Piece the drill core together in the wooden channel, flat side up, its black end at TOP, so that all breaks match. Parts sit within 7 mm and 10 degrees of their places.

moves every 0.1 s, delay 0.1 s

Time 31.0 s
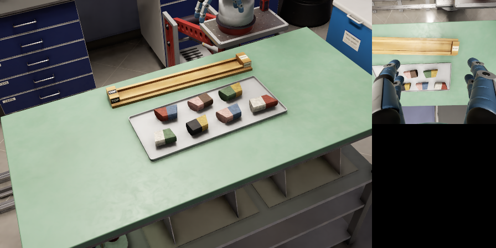C544 R520673566500600500592500540126t518426647i518574647m482574647r482426647e544582653

hold
R499501497500501500500t500504500i500496500m500496500r500504500
R498504493500504500500t500507500i500493500m500493500r500507500
R495509484500508500500t500510500i500490500m500490500r500509500
R492513476500513500500t500510500i500490500m500490500r500510500
R488519465500519500500t500508500i500490500m500490500r500510500
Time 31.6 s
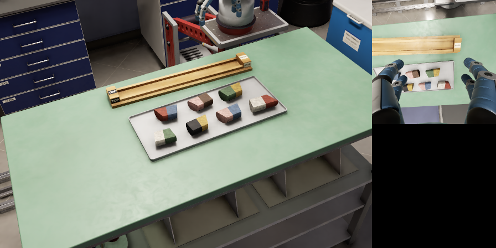C544 R519675562500600500594500533113t518435647i518564647m482564647r482435647e543582650

R486523457500523500500t500506500i500490500m500490500r500511500
R484526452500525500500t500505500i500489500m500489500r500511500
R484526451499526500500t500506500i500489500m500489500r500511500
R484526451499527500500t500507500i500489500m500489500r500511500
R484526451499527500500t500508500i500491500m500491500r500509500
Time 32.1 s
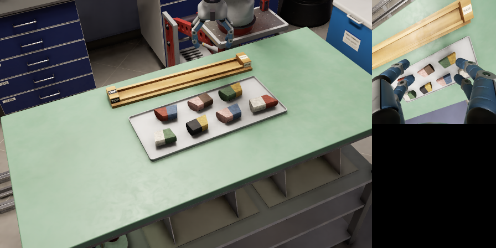C544 R513687539500600500600500491086t518446647i518548647m482548647r482452647e536587625

R484526451500526500500t500508500i500496500m500496500r500504500
R484526452500526500500t500508500i500497500m500497500r500503500
R484527451499526500500t500501500i500493499m500493499r500507499
R484528451499526501500t500512499i500474495m500474495r500526495
R484530451499526501500t500499500i500501500m500501500r500499500
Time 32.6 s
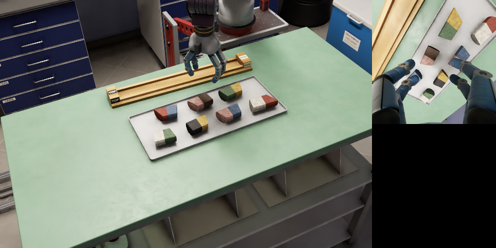C544 R505701514501600500585500447067t518456647i518538646m482538646r482462646e529599599

R485531452499526500500t500501500i500507501m500507501r500493501
R486531456499524500500t500502500i500509502m500509502r500491502
R487530462500521500500t500502500i500505500m500505500r500495500
R490527472499516501500t500500499i500503500m500503500r500497500
R494524481499510501500t500498500
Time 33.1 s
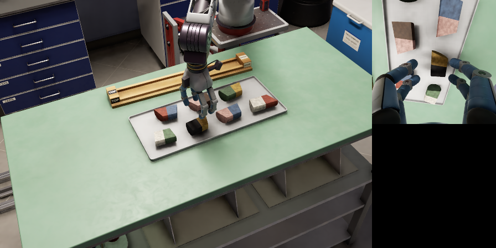C544 R499716491501600501556501417062t518461647i518539647m482539647r482461647e523618577

R497516490499505500500
R499508496
hold
hold
R500501500
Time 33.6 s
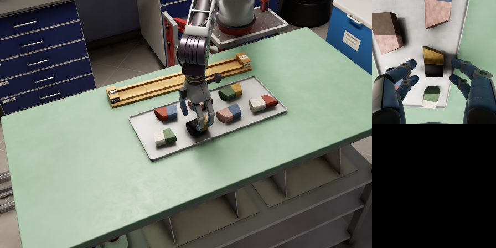C544 R498722488500600500550500414066t518459647i518541647m482541647r482459647e521625572

R500505500t500502500i500497500m500497500r500503500
R500511500t500509499i500488499m500488499r500512499
R501515500t500503500i500497500m500497500r500503500
R500516500t500504500i500497500m500497500r500503500
R500513500t500504500i500497500m500497500r500503500
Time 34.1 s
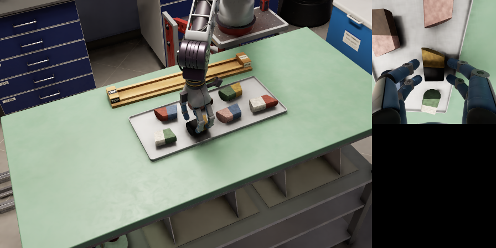C544 R498726488500600500551500414054t518464647i518534647m482534647r482466647e521626571

R500509500t500505500i500495500m500495500r500505500
R500505500t500505500i500495500m500495500r500505500
R500502500t500505499i500492499m500492499r500508499
Rt500518495i500474492m500474492r500526492
Rt500529489i500460482m500459482r500541482
R500499500t500527490i500463484m500463484r500538484
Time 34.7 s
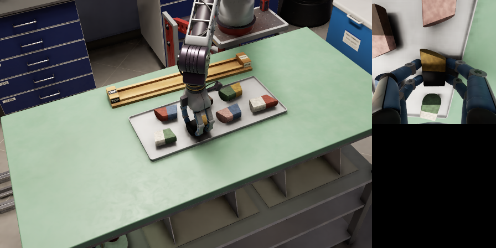C544 R498729488500600500551500414042t518471646i518529646m482529646r482471646e521628570

R500495500t500523492i500468487m500467487r500533487
R500489500t500520494i500472490m500471490r500529490
R500481500t500518495i500474491m500474491r500526491
R499475501t500516495i500476492m500476492r500524492
R494471505t500515496i500478493m500477493r500523493
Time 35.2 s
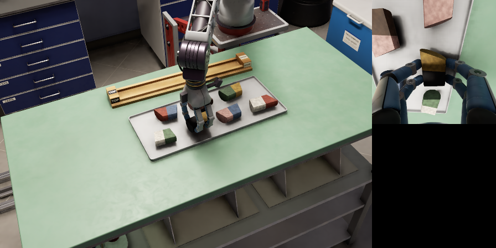C544 R498725488500600500551500414042t518471646i518528646m482529646r482471646e521626571

R487471510500501500500i500479493m500478493r500522493
R478477518500502500500i500479494m500479493
R471484525500502500500t500514496
R463492531501503500500r500521493
R460497534501503500500
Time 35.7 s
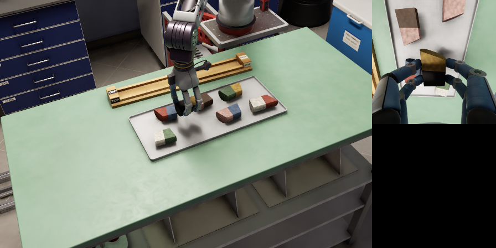C544 R488713496500600500549500413042t518471646i518529646m482529646r482471646e518619578

R458499535500504500500
R458499536500503500500
R457499536500503500500
R457500536500503501500
R457501536500504501500
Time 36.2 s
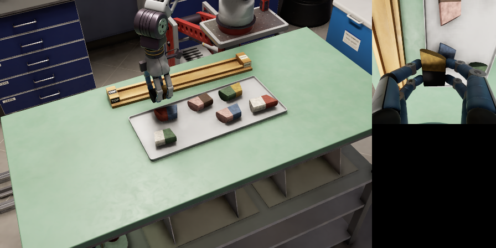C544 R466713513501600500543499410042t518471646i518529646m482529646r482471646e508614588

R458502536501504500500
R458503535501504500500
R459504534500503500500
R463504531500502500500
R469504526500502500500
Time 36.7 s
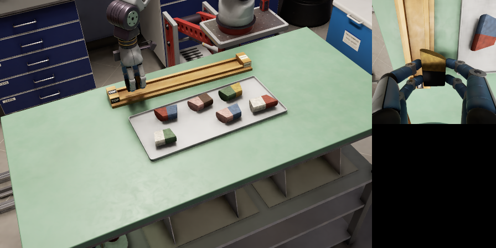C544 R444715530500600500538499407042t518471646i518529646m482529646r482471646e498613596

R479503518
R487502511500501501500
R495501505
hold
R500499500
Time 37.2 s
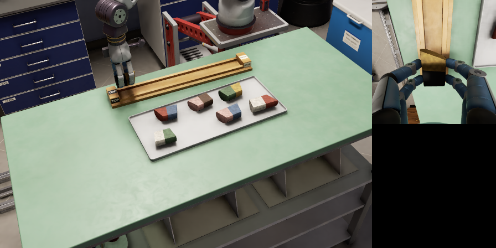C544 R435717536500600500536500407042t518471646i518529646m482529646r482471646e493614599

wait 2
R500501500
R499505499500501500500
R499510499
R500514499
R500516500
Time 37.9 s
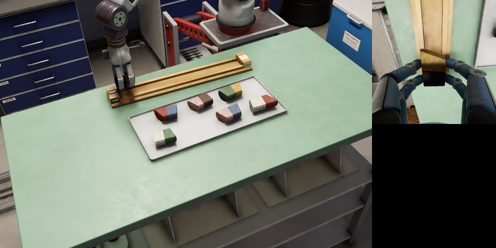C544 R435719536500600500535500406042t518471646i518529646m482529646r482471646e492615599

R500516500
R499513500
R498509500
R498506500
R499504500t500511497i500484495m500484495r500517495
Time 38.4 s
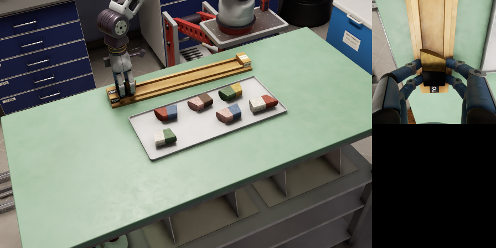C544 R435726536500600500535500406042t518471646i518529646m482529646r482471646e491617597

Rt500504499i500494499m500494499r500506499
R500501499t500499500i500501500m500501500r500499500
hold
Rt500499500
Ri500501500m500501500r500499500
Rt500498500i500503500m500503500r500498500
Rt500493500i500507500m500507500r500493500
R500498500t500490500i500509500m500509500r500491500
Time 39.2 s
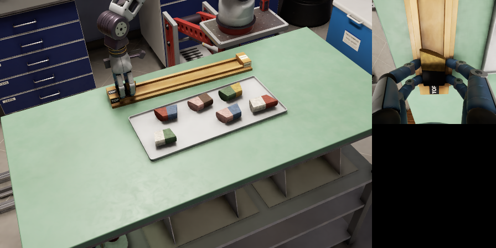C544 R435727536500600500535500406048t518468646i518531646m482531646r482468647e490618596

R500494501t500493500r500493500
R502488500
R505483499i500502500m500502500
R514481498500499500500
R524480498
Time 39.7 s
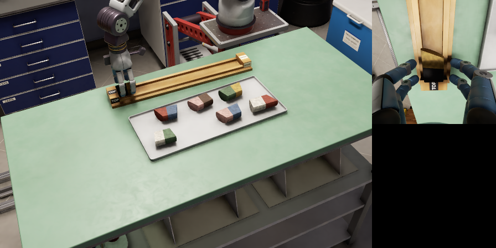C544 R436723536500600500535500406065t518459646i518540646m482540646r482460647e492616597

R537483496500498500500
R546488494
R552494493501498499500
R554497494501497499500
R555499493500497499500
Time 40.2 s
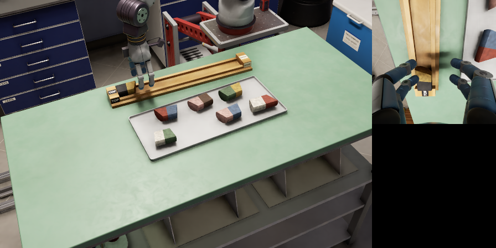C544 R455716534500600500538500407065t518459646i518540646m482540646r482460647e504607600

R555500494500497500500
R555500493
R555500494500498500500
R554500493500497499500
R555501494500497499500
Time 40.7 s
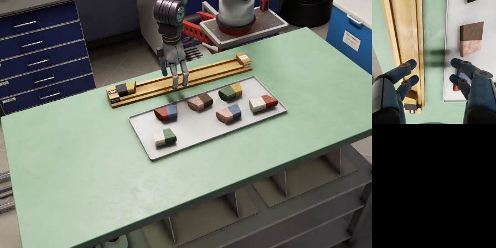C544 R483716532499600500542500409065t518459646i518540646m482540646r482460647e518600602

R555503493500497499500
R555504494
R554507493500498499500
R554508494500497500500
R549509494500497500500
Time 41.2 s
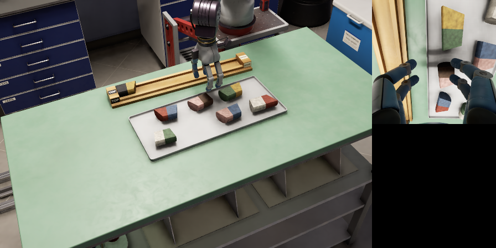C544 R511717530500600500546500411065t518459646i518540646m482540646r482460647e530597602

R541509495
R529507496500499499500
R519505498500499499500
R509502499
hold
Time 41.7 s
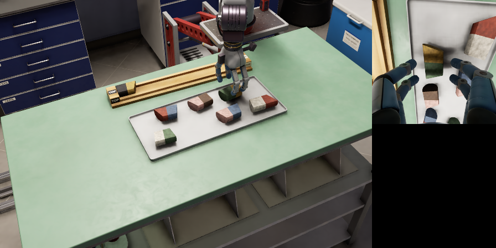C544 R529721529500600500549500413065t518459646i518540646m482540646r482460647e538597600

R500500500
hold
R500501500t500501500i500499500m500499500r500501500
R499505501t500503500i500496500m500496500r500504500
R499510502t500501500i500499500m500499500r500501500
R499514502t500503500i500497500m500497500r500503500
